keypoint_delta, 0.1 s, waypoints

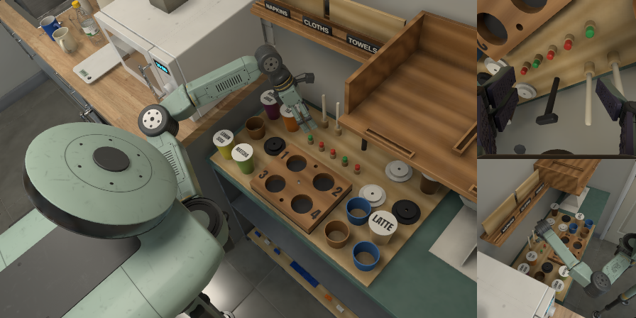R 25 937 817, 37 92 -15, -6 19 98, 90. Base. Camera 1128, -17 79 58, 98 21 0

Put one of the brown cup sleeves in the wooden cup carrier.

R429510546448528516466504519 B499500500
